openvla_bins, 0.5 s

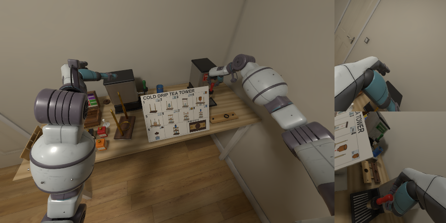R 328 -201 900, 13 42 90, -83 -46 33, 6, tips 21 39 152, 24 75 155, 9 55 80. L -273 -159 495, 32 -41 85, 92 35 -17, 119, tips 21 13 152, 30 -130 154, 6 -130 154. Base. Camera 720, 0 -69 -73

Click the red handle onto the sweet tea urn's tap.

128 134 134 128 128 128 0 127 127 128 128 128 128 128 128 127 128 128 128 128 128 128 255 128 128 128 128 128 128 128 128 128 128 128 128
